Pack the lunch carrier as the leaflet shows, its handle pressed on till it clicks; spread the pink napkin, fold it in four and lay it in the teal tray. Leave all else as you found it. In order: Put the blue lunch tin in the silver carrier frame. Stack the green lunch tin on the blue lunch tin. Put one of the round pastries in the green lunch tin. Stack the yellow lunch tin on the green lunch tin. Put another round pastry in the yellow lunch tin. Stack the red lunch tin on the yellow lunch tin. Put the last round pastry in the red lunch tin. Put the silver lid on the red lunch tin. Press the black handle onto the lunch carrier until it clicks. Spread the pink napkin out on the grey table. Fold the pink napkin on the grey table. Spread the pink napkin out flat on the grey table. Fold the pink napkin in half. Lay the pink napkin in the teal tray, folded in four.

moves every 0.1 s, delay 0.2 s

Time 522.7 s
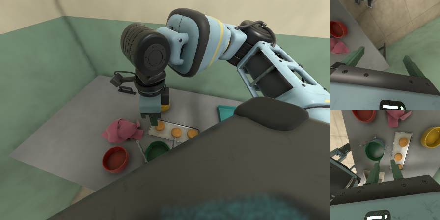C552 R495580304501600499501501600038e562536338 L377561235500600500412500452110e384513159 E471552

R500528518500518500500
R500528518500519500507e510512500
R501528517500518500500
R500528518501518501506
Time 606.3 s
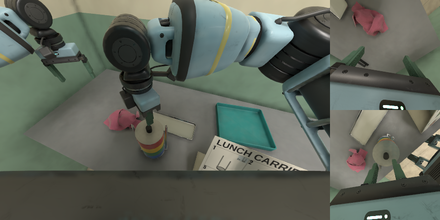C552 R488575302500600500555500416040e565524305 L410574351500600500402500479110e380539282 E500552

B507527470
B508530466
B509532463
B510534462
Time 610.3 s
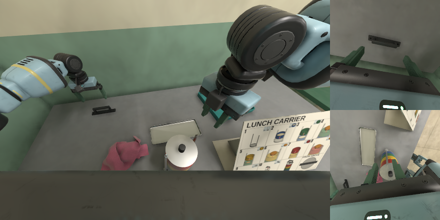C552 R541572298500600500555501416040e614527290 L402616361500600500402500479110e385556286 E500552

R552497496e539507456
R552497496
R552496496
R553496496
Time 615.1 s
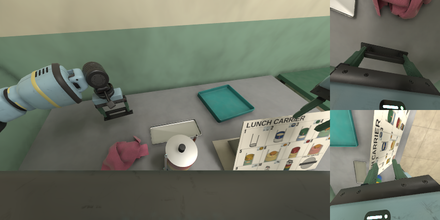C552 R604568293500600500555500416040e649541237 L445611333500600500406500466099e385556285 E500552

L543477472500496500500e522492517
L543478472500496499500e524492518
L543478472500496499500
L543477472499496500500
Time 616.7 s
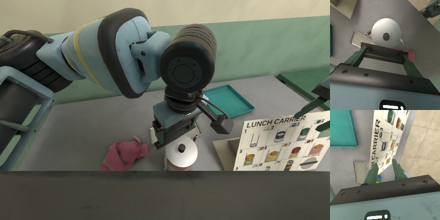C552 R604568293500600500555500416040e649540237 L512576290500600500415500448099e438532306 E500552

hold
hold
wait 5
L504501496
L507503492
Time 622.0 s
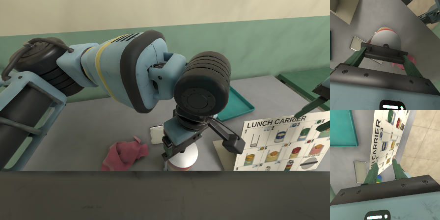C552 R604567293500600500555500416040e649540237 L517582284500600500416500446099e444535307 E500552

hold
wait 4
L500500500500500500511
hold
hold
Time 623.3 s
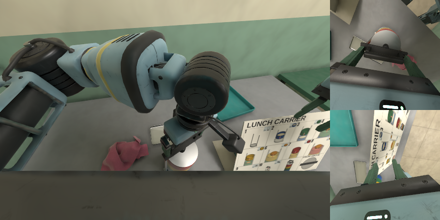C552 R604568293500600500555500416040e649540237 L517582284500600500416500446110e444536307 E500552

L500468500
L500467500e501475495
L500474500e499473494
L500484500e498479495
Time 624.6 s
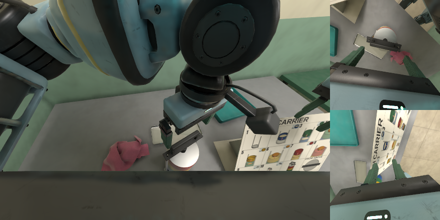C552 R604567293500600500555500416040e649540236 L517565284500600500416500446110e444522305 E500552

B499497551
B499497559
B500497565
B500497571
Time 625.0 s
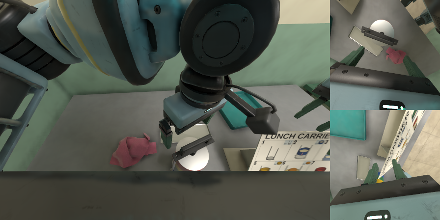C552 R604567293500600500555500417040e649540234 L517565284500600500416500446110e445522305 E500552

B500497577
B499496580
B499496580
B500496579
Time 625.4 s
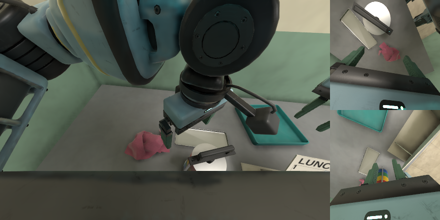C552 R604567293500600500555500417040e649540233 L517565284500600500416500446110e446522306 E500552

B500496579
B500497576
B499497572
B499497566
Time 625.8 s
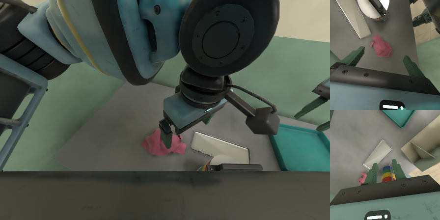C552 R604567293500600500555500416040e649540233 L517565284500600500416500446110e446522306 E500552

B500497559
B500497551
B500498543
B500499533
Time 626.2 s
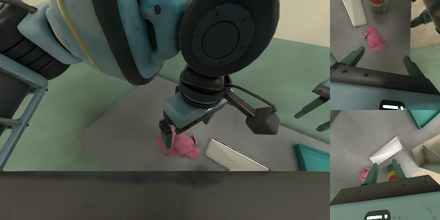C552 R604567293500600500555500416040e649540234 L517565284500600500416500446110e445522305 E500552

B500499523
B500499512
hold
hold
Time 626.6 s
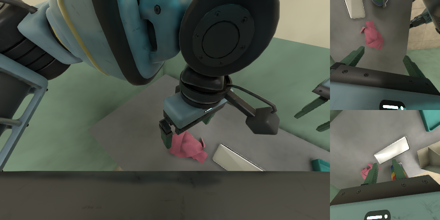C552 R604567293500600500555500416040e649540236 L517565284500600500416500446110e444522304 E500552

hold
hold
hold
hold
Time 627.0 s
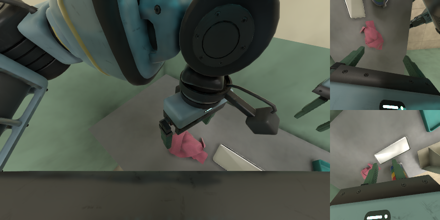C552 R604567293500600500555500416040e649540237 L517565284500600500416500446110e444522304 E500552

L500502501500502500500
L499504502500506500497
L498507503500510500500
L497509504500514500500
L496511506500517500500
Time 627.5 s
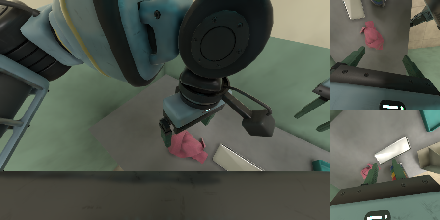C552 R604567293500600500555500416040e649540237 L517566285500600500413500451107e443523304 E500552

L496512506500518500496
L496512506500519500500
L497513506500519500497
L497513506500519500500
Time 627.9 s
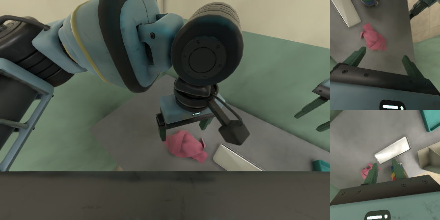C552 R604567293500600500555500416040e649540237 L515571287500600500403500475103e442528305 E500552

L496513506500519500500
L496512506500519500500
L496512506500519500496
L496512506500519500500
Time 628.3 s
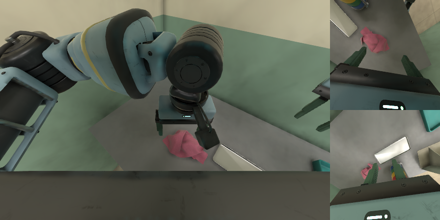C552 R604567293500600500555500416040e649540237 L514576290500600500400500503100e440533306 E500552

L496513506500519500497
L496513506501519500500
L496513507501519500500
L497513506500519500500
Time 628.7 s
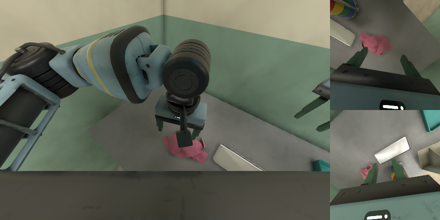C552 R604567293500600500555500416040e649540237 L512582292500600500405500531093e437538307 E500552

L497513506500519500496
L496512506500519500500
L496512506500519500497
L496513506500519500500
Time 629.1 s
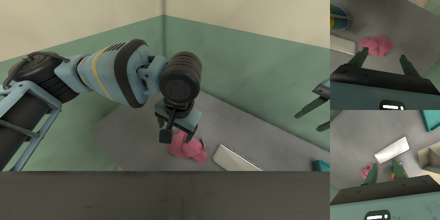C552 R604567293500600500555500416040e649540237 L510588295500600500418500557089e435542307 E500552

L496513506500519500500e494505500
L496512506500519500500
L496512507500519500496
L496512507500519500500
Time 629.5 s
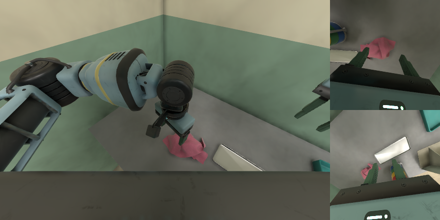C552 R604567293500600500555500416040e649540237 L509593297500600500437500578086e433545307 E500552

L496513506500519500497
L497513506500519499500
L497513506500519499500
L496513506500519500500
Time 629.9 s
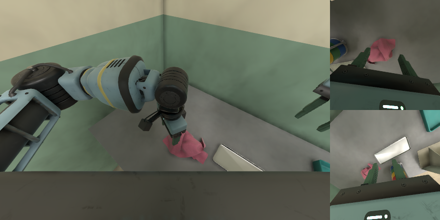C552 R604567293500600500555500416040e649540237 L507598300500600500462500592079e431548307 E500552

L496512506501518500495
L496512506501519500500
L496512506500519500500
L496513506500519500500
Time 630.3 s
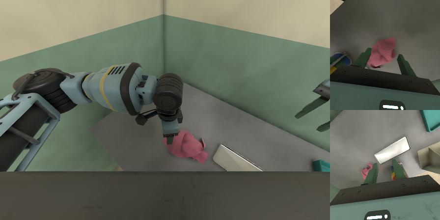C552 R604567293500600500555500416040e649540237 L505604303500600500489500599074e429552306 E500552

L496513506500519500496e496502499
L496512506500519500500
L497512507501519500497
L497513506501519500500
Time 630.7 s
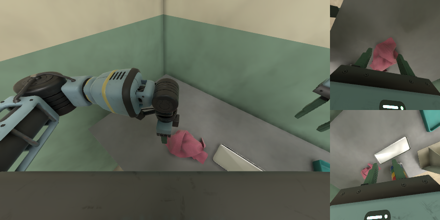C552 R604567293500600500555500416040e649540237 L504609305500600500518500598070e427554306 E500552

L496513506500519500500
L496513506500519500500
L496512506500519500496
L496512506500519500500
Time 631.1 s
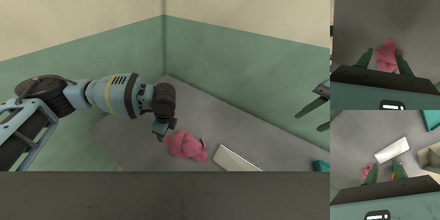C552 R604567293500600500555500416040e649540237 L502615308500600500545500589067e425556305 E500552

L496512506500518500500
L497512506500517500500
L497510505500515500497
L498507503500511500500
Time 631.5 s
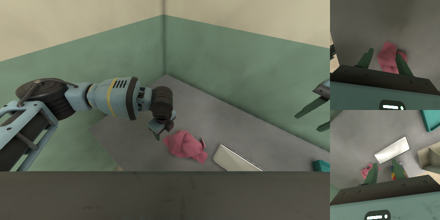C552 R604567293500600500555500416040e649540237 L500620311500600500568500574063e424558305 E500552

L499504502500507500500
L500502501
L500502501500502500500
hold
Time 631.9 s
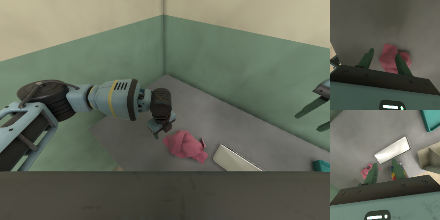C552 R604567293500600500555500416040e649540237 L500623312500600500578501563060e424559304 E500552

hold
hold
R496504501500498500500
R491510503500496500503
R484518506500492500500
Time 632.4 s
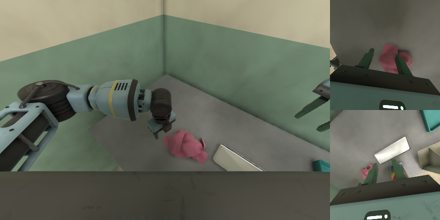C552 R603567293500600500555500417040e649540237 L500623312500600500579501562060e424559304 E500552

R477525509500489500504
R471531511500487500500
R467535512500485500503
R466537513500485501500
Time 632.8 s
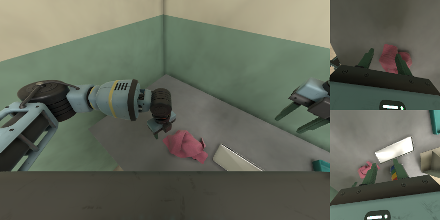C552 R596576296500600500565500424046e648541242 L500623312500600500579501562060e424559304 E500552

R466537513500485501500
R467536513500484500500e487507533
R466536513501484500505e483508535
R466536513501485501500e481511534
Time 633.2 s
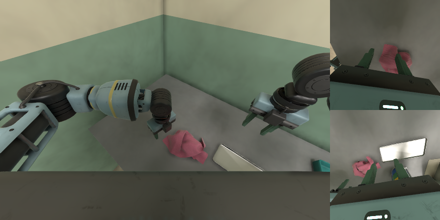C552 R581592302500600500581500441049e644544255 L500623312500600500579501562060e424559304 E500552

R466538512500485501503 L500502499500500500495
R467536513500485500500 L502507499
R467535513500485500500 L504518497501499499486
R470533511500486501500 L507531495e507515499
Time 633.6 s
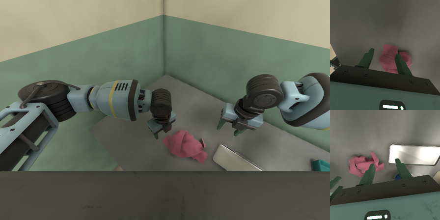C552 R566608307500600500592500461057e636549270 L500624313500600500579500562060e424559304 E500552

R474528510501488501503 L508538495500498499484e511518498
R483519507501491500500 L507535496
R489511504501495500500 L504528498
R495506502500498500500 L501520499
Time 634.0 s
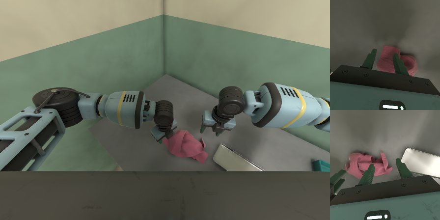C552 R554621312500600500598500480060e626556282 L503637311500600500577500564044e427565304 E500552

R497503501 L500511500
L500504500
hold
hold
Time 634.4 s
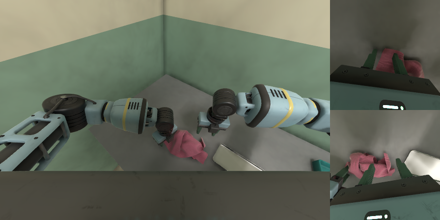C552 R552624313500600500599500483060e623558284 L503644310501600500577499564044e429570303 E500552

hold
hold
R501500499
hold
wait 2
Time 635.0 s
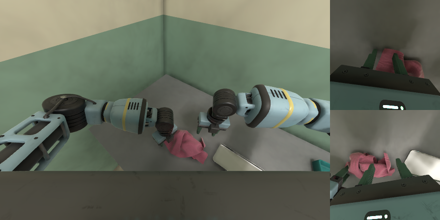C552 R552624313500600500599500483060e623558284 L503644310501600501577499564044e428570303 E500552

R500508500500499500487 L500502500
R501518500500498501474
R502527499
R502531499501499500500e498511499
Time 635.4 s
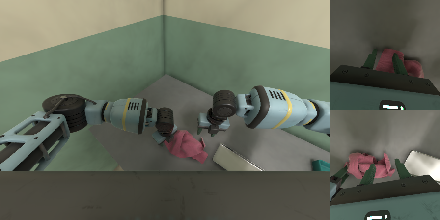C552 R552626313500600500599500484047e623559284 L503644311501600501577499564044e429570303 E500552

R500529499
R500524500 L499503499
R500518501
R500512501
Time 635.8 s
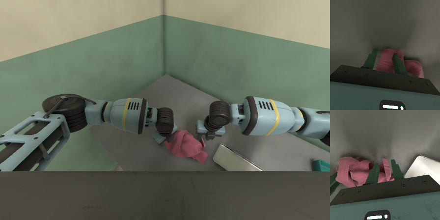C552 R553638312500600500599500486034e622564284 L503644310501600501577499564044e429570303 E500552

R500506500
R500502500
hold
R500500500500500500466 L499503500499500501460
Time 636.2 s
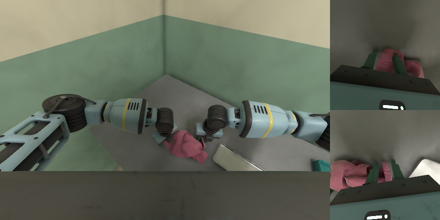C552 R553643312500600501599500486034e621566283 L503644310501600501577498564044e428570303 E500552

L499503500499500501460
L499503499500500501460
L499503499499500501471
hold
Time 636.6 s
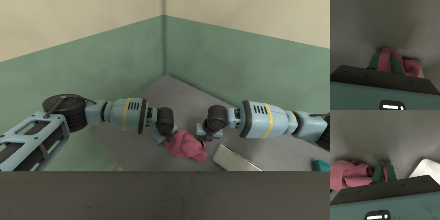C552 R553643312500600501599500486004e621566283 L503644311501600501577498564022e428570303 E500552

hold
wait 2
R499495503500502501500 L497497502501498500500
R499489506501505502500 L496490506502496499500
R498480510502509504500 L495477512504493497500
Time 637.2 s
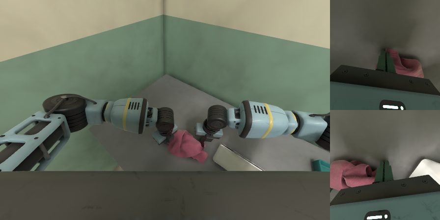C552 R553643312500600501599500486002e621566283 L504644311501600501577499564002e429570303 E500552

R496473513502513505500 L493467516505490496500
R496468516503516506500 L492459520506488495500
R496465517503517506500 L491455523507487494500
R496464518503517507500 L490453524507487494500e481474500
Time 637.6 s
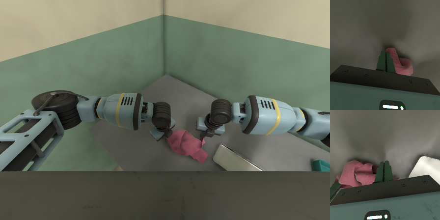C552 R552635316495600503596506473002e623564283 L501635315504600506570493571002e424566303 E500552

R496464518503518507500 L490453524507486494500
R496464519504518506500e503485500 L490454525507486495500
R496463519504518506500e502485501 L488456528507487495500
R496463521504517506500e501487502 L486460531507488496500
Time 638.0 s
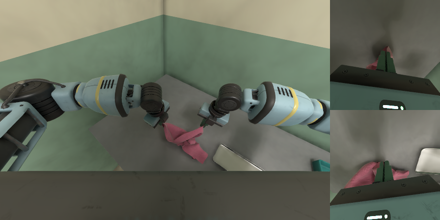C552 R550619324487599510585517450002e625559282 L497616325510598518554479582002e416556303 E500552

R496464523504517506500e499488504 L484464535507489497500
R495465529505517506500 L483467538506491498500
R495465536505517505500 L480469541506491499500
R494466542506516503500 L479471542506491499500
